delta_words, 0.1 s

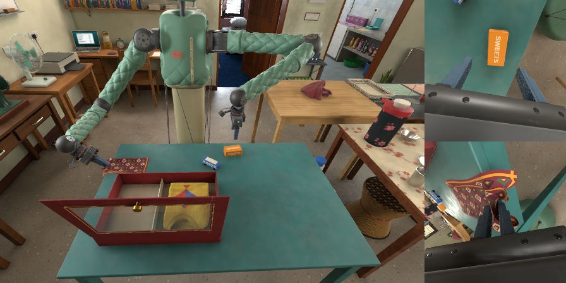R -554 800 767, 72 70 3, -70 71 9, 14. L 142 652 886, 0 100 0, -5 0 100, 80. Base. Camera 813, 2 63 78, 100 -3 0

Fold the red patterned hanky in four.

R left 3 close 7 L right 0 B500500500
